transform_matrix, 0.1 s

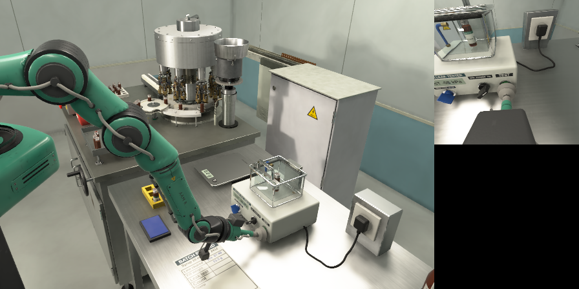R 422 -497 19, 60 -60 -52, -71 -70 0, 40. Camera -363 -554 758, 85 22 -48, 25 -97 0
matrix: 0.366 -0.710 0.602 0.422 -0.374 -0.704 -0.604 -0.497 0.852 -0.004 -0.523 0.019; gripper: 0.040

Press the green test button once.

matrix: 0.368 -0.710 0.600 0.409 -0.375 -0.704 -0.603 -0.484 0.851 -0.003 -0.526 0.033
